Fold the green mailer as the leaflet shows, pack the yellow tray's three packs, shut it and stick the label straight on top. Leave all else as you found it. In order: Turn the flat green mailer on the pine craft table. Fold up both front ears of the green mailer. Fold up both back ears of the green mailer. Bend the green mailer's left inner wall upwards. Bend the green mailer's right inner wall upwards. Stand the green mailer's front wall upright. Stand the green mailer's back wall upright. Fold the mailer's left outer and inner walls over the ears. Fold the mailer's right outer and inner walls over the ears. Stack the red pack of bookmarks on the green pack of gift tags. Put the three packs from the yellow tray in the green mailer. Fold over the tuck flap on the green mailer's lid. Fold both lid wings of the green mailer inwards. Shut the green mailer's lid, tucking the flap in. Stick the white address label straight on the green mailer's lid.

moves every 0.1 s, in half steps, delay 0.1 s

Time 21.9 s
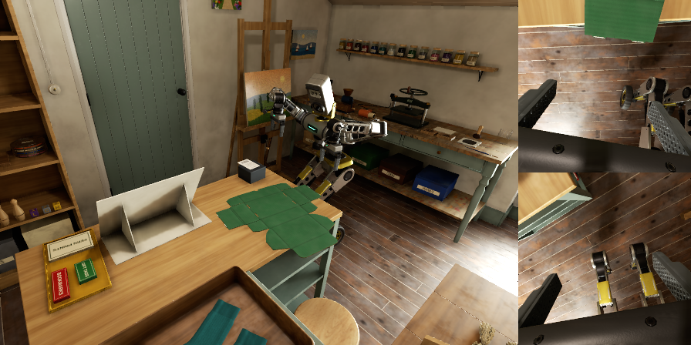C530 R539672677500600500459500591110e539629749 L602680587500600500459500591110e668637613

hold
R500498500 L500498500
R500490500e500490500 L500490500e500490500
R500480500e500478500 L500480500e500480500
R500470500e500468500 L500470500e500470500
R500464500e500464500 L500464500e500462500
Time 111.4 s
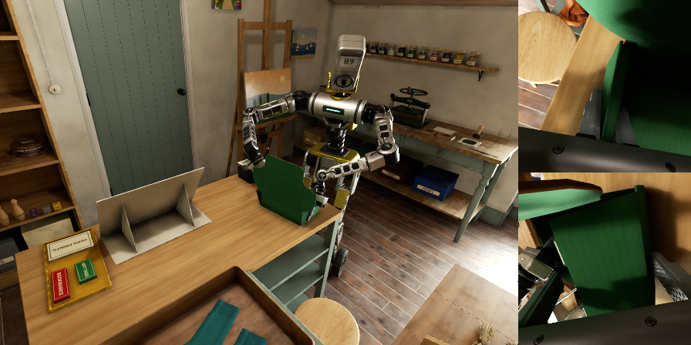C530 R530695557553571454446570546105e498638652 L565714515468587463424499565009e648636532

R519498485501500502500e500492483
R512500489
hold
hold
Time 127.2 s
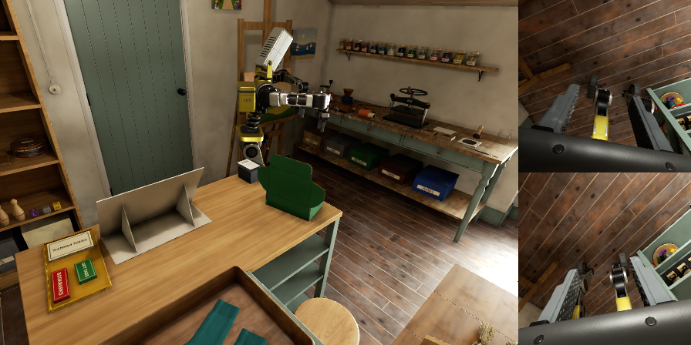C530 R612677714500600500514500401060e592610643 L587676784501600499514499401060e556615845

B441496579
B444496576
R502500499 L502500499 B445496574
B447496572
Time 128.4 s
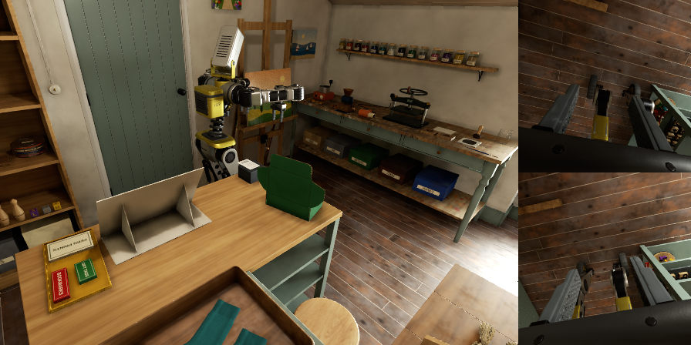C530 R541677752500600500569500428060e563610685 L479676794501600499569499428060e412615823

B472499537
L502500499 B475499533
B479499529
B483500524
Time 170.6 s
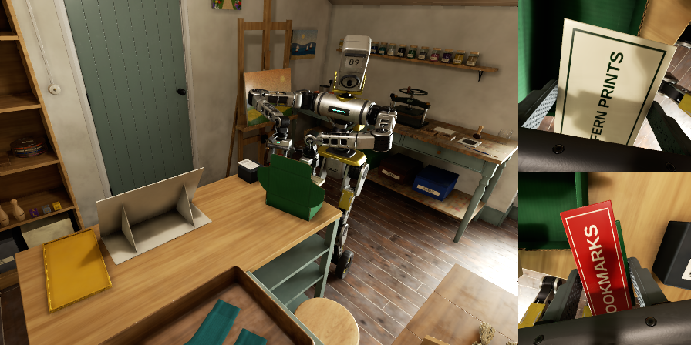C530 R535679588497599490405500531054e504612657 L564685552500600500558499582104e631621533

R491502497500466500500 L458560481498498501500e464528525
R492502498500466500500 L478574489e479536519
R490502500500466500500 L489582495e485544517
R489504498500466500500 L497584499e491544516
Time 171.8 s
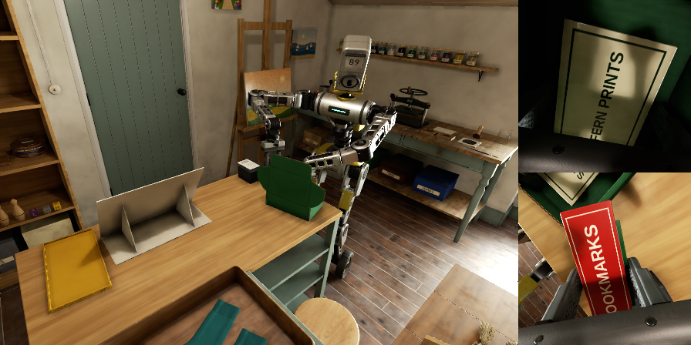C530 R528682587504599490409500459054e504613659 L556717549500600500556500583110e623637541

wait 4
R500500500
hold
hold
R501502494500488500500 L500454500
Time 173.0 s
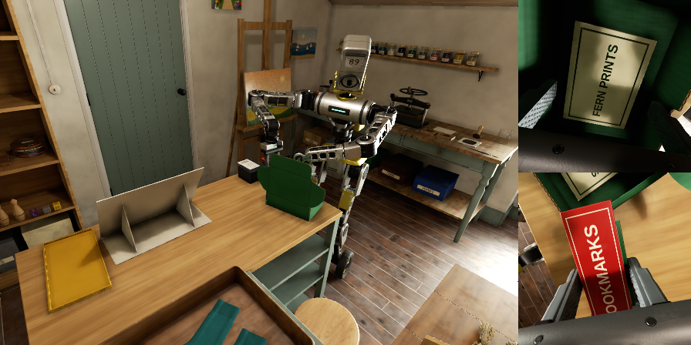C530 R528682584506599492423500436054e505614656 L557698548500600500556500583110e627626535

R505502487500470500500 L562422474e567450459
R505502487500470500500 L577432467503500501500
R508504483500472500500 L582440464504500502497
R528506464500482500500e510500454 L581448459506500505500
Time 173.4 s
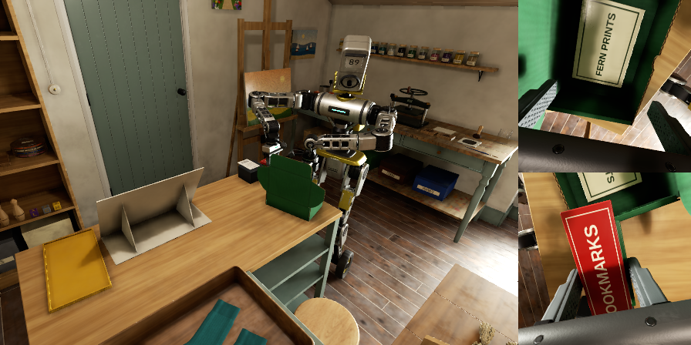C530 R529683581508599494439500421054e505615652 L571681542499600501556500583110e644617527

R549508444e517500433 L580454450511500512497
R560508432e523502424 L578458444515500519497
R560510432e531506421 L576462441517500522497
R560508432e536508422 L569464438519500524497
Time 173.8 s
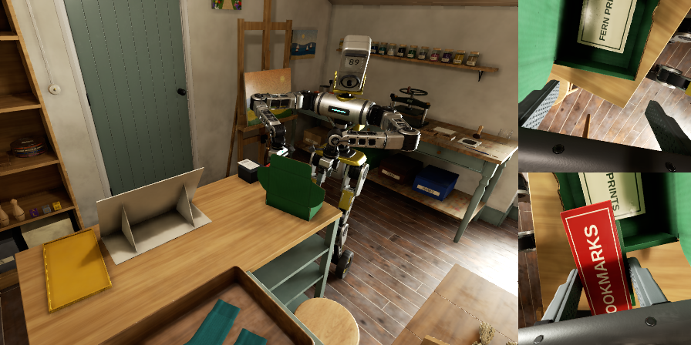C530 R538685571509599494444500417054e508615640 L586672533490599507557499583104e663615523

R560510435e538510428 L559466433520498525497
R558516436e544516429 L517472425521498527497
R553528439e545518435 L469480419522500529497
R537550455 L434488421521500527497
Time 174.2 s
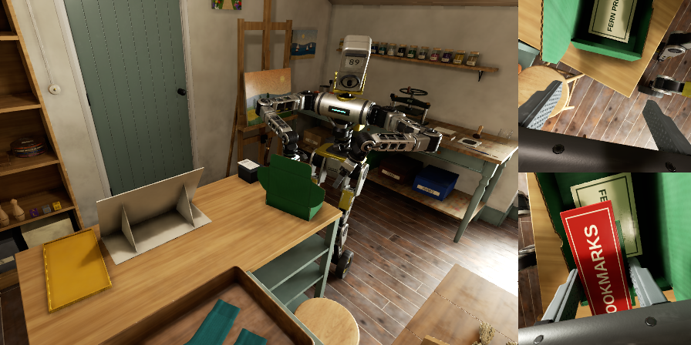C530 R551688557508600495444500417054e517617623 L597665519471593521556498583098e682616525

R522574475 L425494433519500524497
R510584490 L450498462510500515497
R503582498 L482500488501500504497
R503568501 L497500499498500501497
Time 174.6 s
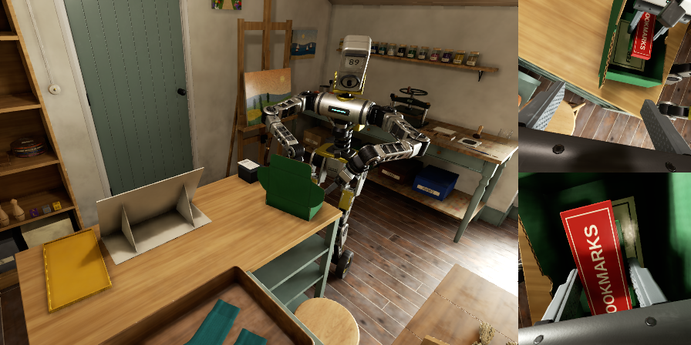C530 R557704550508599495443500418054e525628615 L584663505456583534557497582090e670621524

R500552500 L498500501500500500497
R498528501 L498500501500498500497
R500508500500500500517 L500500500499500498497
L502500499499500498497
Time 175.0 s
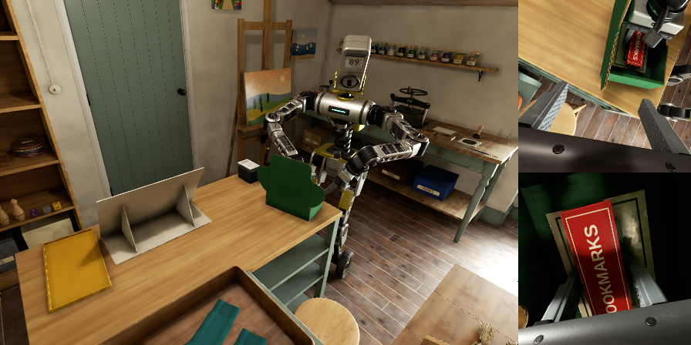C530 R557714550508599494444500417054e526633615 L584663505456583533556497583086e670621524

L500500500500500500497
L500500500500500500497
L500500500500500500497
L500500500500500500497
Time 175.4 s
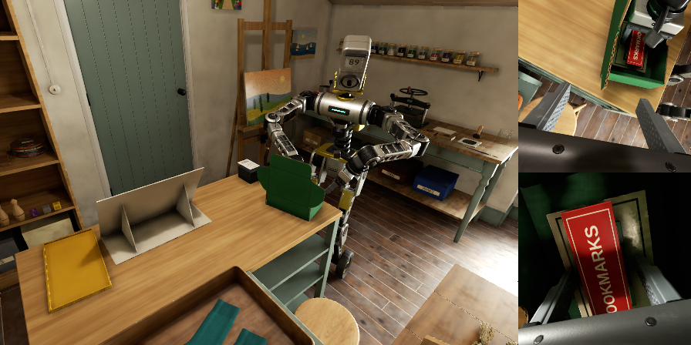C530 R557714550508599494444500417071e526633615 L584663505456584533557497582080e670621524

L498500501500500500497
L500500500500500500497
L500500500500500500497
L500500500500500500497
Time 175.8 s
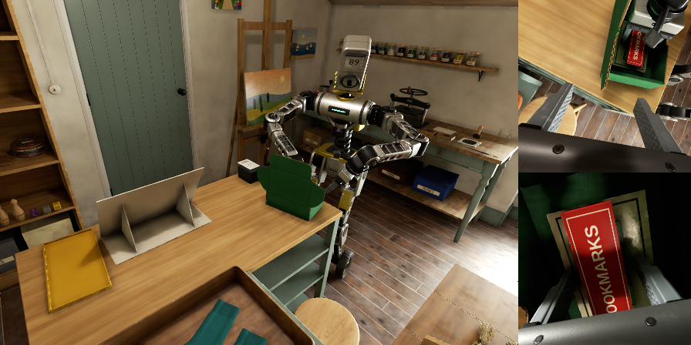C530 R557713550508599494444500417071e526633615 L584663505456584533557497582074e669621524

L500500500500500500497
L500500500500500500497
L500500500500500500497
L500500500500500500497
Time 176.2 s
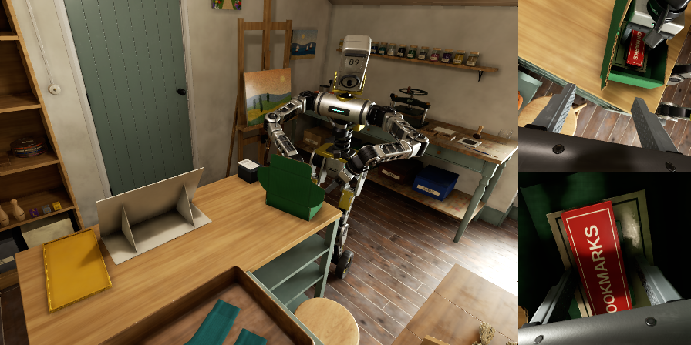C530 R557713550508599494444500417071e526633615 L584663505456584533557497582068e669621524

L500500500500500500497
L500500500500500500497
L500500500500500500497
L500500500500500500497
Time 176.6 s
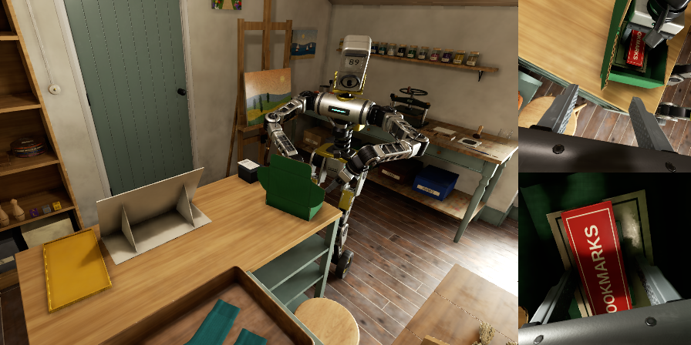C530 R557713550508599494444500417071e526633615 L584663505456584533556497582062e669621524

L500500500500500500497
L500500500500500500497
L500500500500500500497
L500500500500500500497
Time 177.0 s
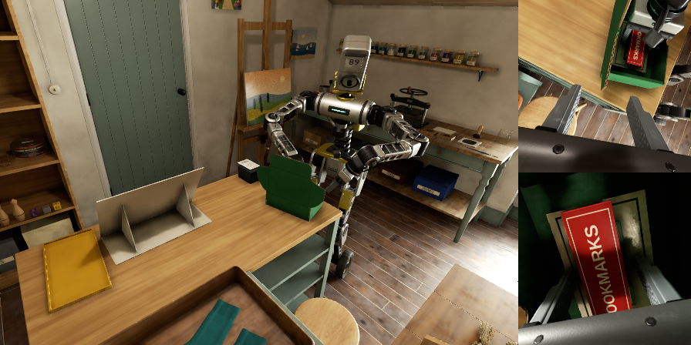C530 R557713550508599494444500417071e526633615 L584663505456584533556497582056e669621524

L500500500500500500497
L500500500500500500497
L500500500500500500497
L500500500500500500497
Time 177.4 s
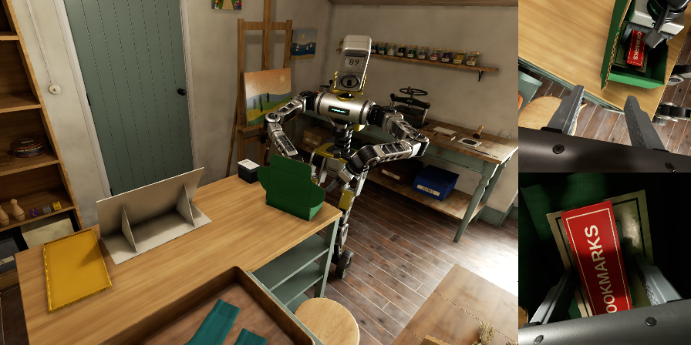C530 R557713550508599494444500417071e526633615 L584663505456584533556497582050e669621524

L500500500500500500497
L500500500500500500497
R500498500 L500500500500500500495
R500464500e491472501
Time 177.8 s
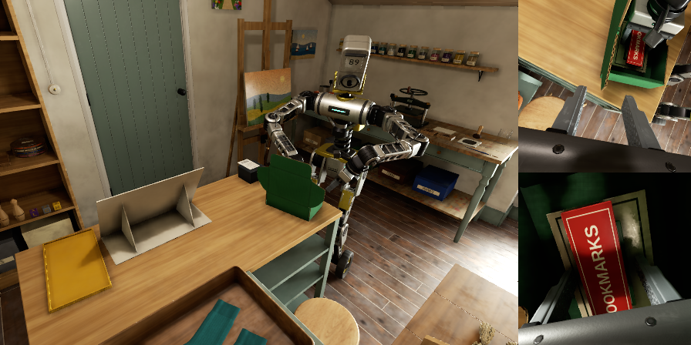C530 R557713550508599494444500417071e526633615 L584663505456584533556497582040e669621524

R498414501e480444506
R494382502498500504500e476432511
R491376504496500508500e477428516
R483378507492500513500e479424519 Le503496501
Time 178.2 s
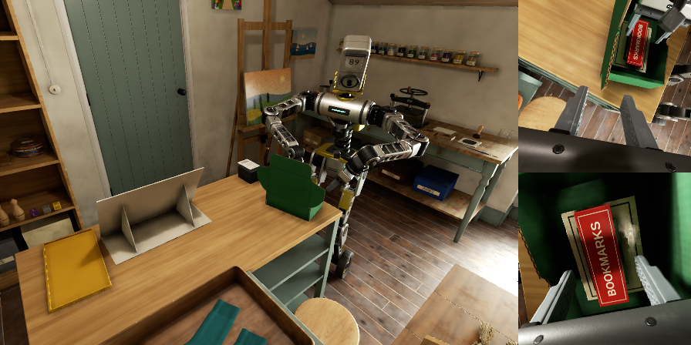C530 R556694550506600493444498417071e522619617 L584663505456584533557497582040e669621524

R476380511491502518500e483424524
R472380509490502521500e488422525
R474382508491502518500
R472380502493500512500
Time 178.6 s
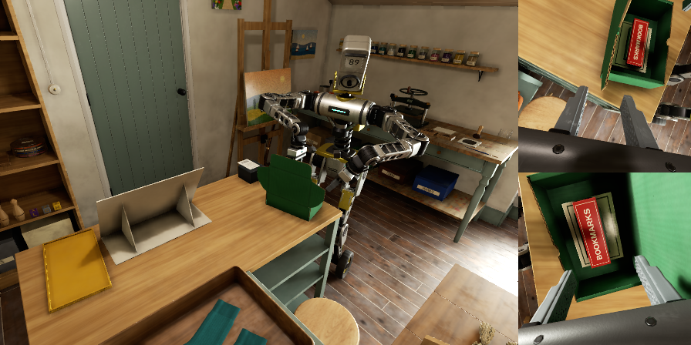C530 R551668552493599485444484419071e519603622 L584663505456584533556497582040e669620524

R470382499497500507500
R466386489
R461394475e517454500
R448428448
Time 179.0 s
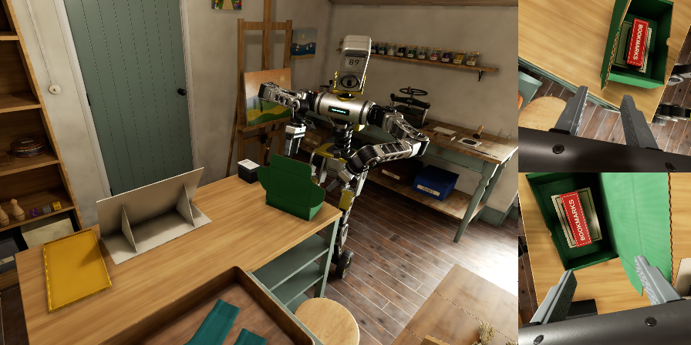C530 R544643551488598483444480419071e520592625 L584663505456584533556497582040e669620524

R436470420
R438500414
R446510421
R453512428
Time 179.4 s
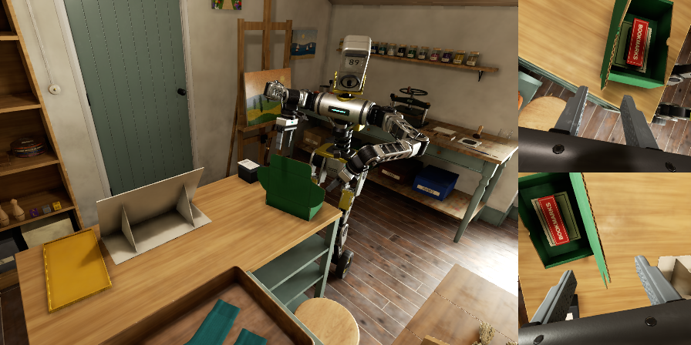C530 R532636535489598484444481419071e530594613 L584663505457584533556497582040e670620524

R467510452
R485508479
hold
hold
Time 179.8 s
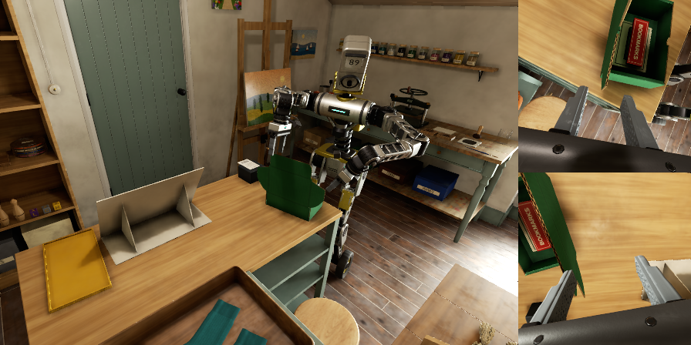C530 R526637527489598484445480419071e536596607 L584663505456584533556497582040e669620524

R500502500498500501500
hold
R500502500 L495510503500500500496
R499508498 L480538514
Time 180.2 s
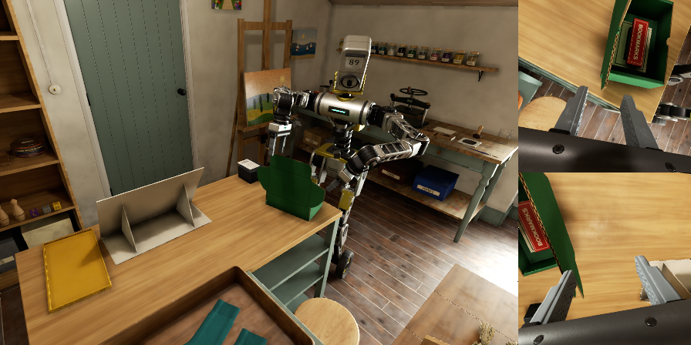C530 R526638527488598483445479419071e535596608 L584663505456584533556497582039e669620524

R498514497 L467562523500500500486
R498518497 L464566525
R500520500 L471554522500500500487
R500526500 L483534514
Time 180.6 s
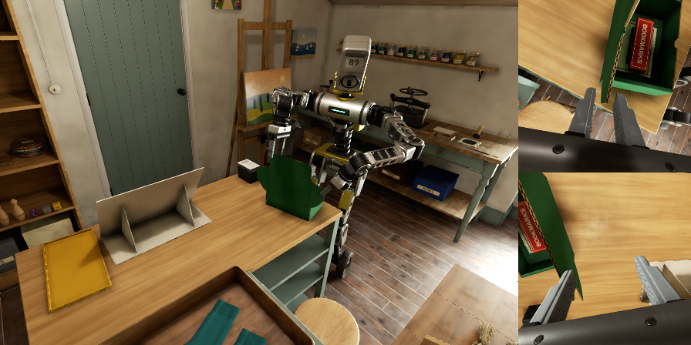C530 R526640527488598483445479419071e535598607 L578674509457584533557497582022e666625524

R505528507502500499500e490504507 L490518507
R518524526505500497500
R528516541508500494500
R528516541512500492500
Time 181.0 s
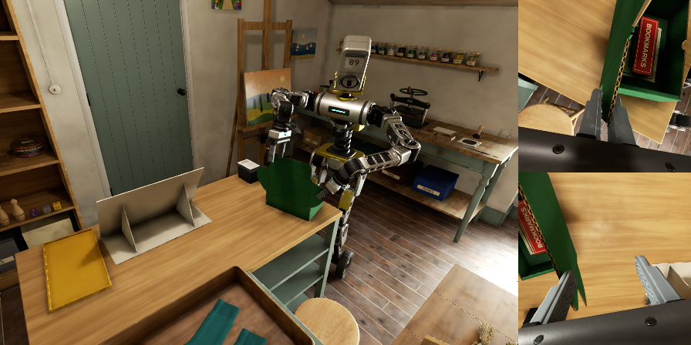C530 R528646529489598484444481419071e532599609 L575679511457584533557497582009e664628524

R524524535512500492500
R520534530512500492500
R518540526512500492500
R515546521512500492500
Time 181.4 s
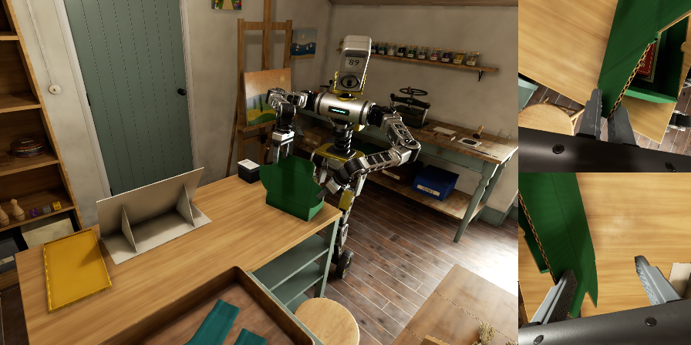C530 R533651538495600493444492418071e527602613 L575679511456584533557497582010e664628524

R512550518512500492500
R515554521 L502500499
R515554521504498499485e487516509
R507558514503498501500
